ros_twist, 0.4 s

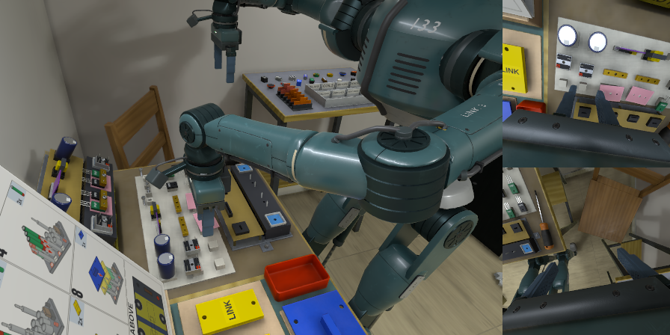R 333 -395 217, 0 0 -100, 0 -100 0, 110. L 499 49 77, 0 -1 -100, -4 -100 1, 36. Base. Camera 609 520 534, -32 -76 -56, -94 35 6

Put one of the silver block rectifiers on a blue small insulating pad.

right_twist: {linear: {x: 0.000, y: 0.000, z: 0.000}, angular: {x: 0.00, y: 0.00, z: 0.00}}
right_gripper: {position: 0.110}
left_twist: {linear: {x: 0.088, y: 0.117, z: -0.044}, angular: {x: 0.02, y: 0.00, z: -0.02}}
left_gripper: {position: 0.036}
cmd_vel: {linear: {x: 0.000, y: 0.000}, angular: {z: 0.000}}
